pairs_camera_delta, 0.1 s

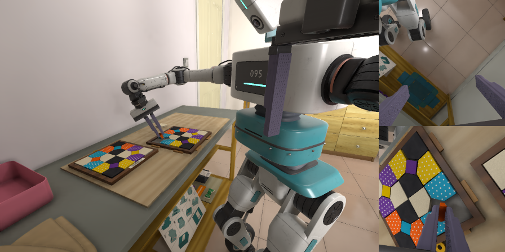R -148 37 848, 42 80 43, -85 51 -11, 13. L 157 24 205, 3 94 35, 38 31 -87, 128. Base. Camera 1180, -4 -94 -34

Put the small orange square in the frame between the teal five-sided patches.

R: position x=-1 y=+9 z=+4 rotation rx=-0.1 ry=-0.1 rz=+0.2 grip=-4 | L: position x=+0 y=+0 z=+0 | base forward=+0 left=+0 turn_left=+0.0
